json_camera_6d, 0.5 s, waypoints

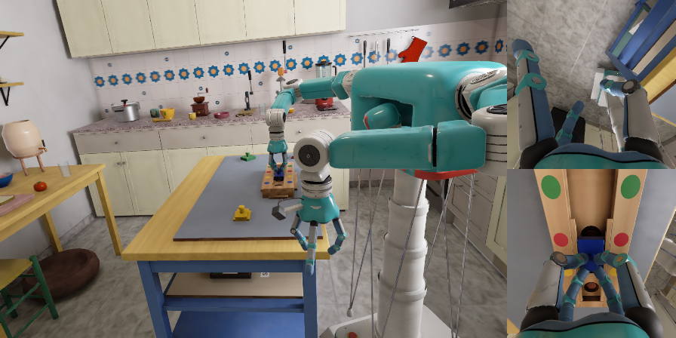R 105 -3 1296, 9 93 34, 62 22 -75, 14, tips 0 -15 121, 14 0 121, 0 12 121, -14 0 121. L 137 165 659, 9 94 33, -93 -4 37, 38, tips 0 25 123, 92 0 112, 0 -26 123, -96 0 109. Base. Camera 518, -9 -94 -34
{"right": {"position": [0.105, -0.003, 1.296], "rotation": [0.781, -0.278, 0.559, 0.618, 0.221, -0.754], "gripper": 0.014, "thumb": [0.000, -0.015, 0.121], "index": [0.014, 0.000, 0.121], "middle": [0.000, 0.012, 0.121], "ring": [-0.014, 0.000, 0.121]}, "left": {"position": [0.137, 0.165, 0.659], "rotation": [-0.364, 0.341, -0.867, -0.927, -0.041, 0.373], "gripper": 0.038, "thumb": [0.000, 0.025, 0.123], "index": [0.092, 0.000, 0.112], "middle": [0.000, -0.026, 0.123], "ring": [-0.096, 0.000, 0.109]}, "base": [0.000, 0.000, 0.000]}

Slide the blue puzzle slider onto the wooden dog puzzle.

{"right": {"position": [0.096, 0.027, 1.219], "rotation": [0.781, -0.278, 0.559, 0.618, 0.220, -0.755], "gripper": 0.000, "thumb": [0.000, -0.001, 0.113], "index": [-0.006, -0.004, 0.109], "middle": [0.000, -0.005, 0.111], "ring": [0.006, -0.004, 0.109]}, "left": {"position": [0.137, 0.165, 0.659], "rotation": [-0.364, 0.342, -0.867, -0.927, -0.041, 0.373], "gripper": 0.038, "thumb": [0.000, 0.025, 0.123], "index": [0.096, 0.000, 0.108], "middle": [0.000, -0.026, 0.123], "ring": [-0.096, 0.000, 0.109]}, "base": [0.000, 0.000, 0.000]}
